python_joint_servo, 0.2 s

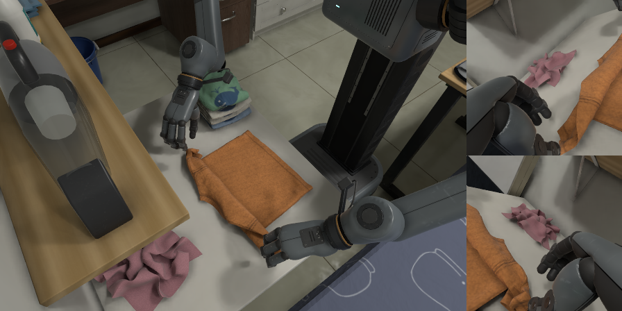R joints 66 62 -93 106 21 -26 79, 617 -79 811, 14 18 -97, 87 44 21, 34, tips 17 21 123, 26 72 125, 6 72 124, -15 72 121. L joints 66 85 -103 100 5 3 91, 599 288 805, 13 -18 -98, -89 40 -19, 34, tips 17 -21 123, 26 -72 124, 6 -72 124, -15 -72 121. Torso joints 584. Base. Camera 827 426 1496, -33 -47 -82, -81 58 0
right.servo_j([1.155, 1.084, -1.617, 1.845, 0.375, -0.447, 1.376])
right.gripper.move(0.034)
right.move_thumb(0.017, 0.021, 0.123)
right.move_index(0.026, 0.072, 0.125)
right.move_middle(0.006, 0.072, 0.124)
right.move_ring(-0.015, 0.072, 0.121)
left.servo_j([1.148, 1.483, -1.796, 1.741, 0.094, 0.054, 1.592])
left.gripper.move(0.034)
left.move_thumb(0.017, -0.021, 0.123)
left.move_index(0.026, -0.072, 0.124)
left.move_middle(0.006, -0.072, 0.124)
left.move_ring(-0.015, -0.072, 0.121)
torso.move(0.584)
base.move(0.000, 0.000, 0.000)

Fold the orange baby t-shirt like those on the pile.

right.servo_j([1.354, 1.092, -1.774, 1.836, 0.619, -0.335, 1.189])
right.gripper.move(0.040)
right.move_thumb(0.017, 0.019, 0.123)
right.move_index(0.026, 0.074, 0.125)
right.move_middle(0.006, 0.074, 0.124)
right.move_ring(-0.015, 0.074, 0.121)
left.servo_j([1.375, 1.491, -2.027, 1.728, 0.044, 0.186, 1.620])
left.gripper.move(0.040)
left.move_thumb(0.017, -0.019, 0.123)
left.move_index(0.026, -0.074, 0.124)
left.move_middle(0.006, -0.074, 0.124)
left.move_ring(-0.015, -0.074, 0.121)
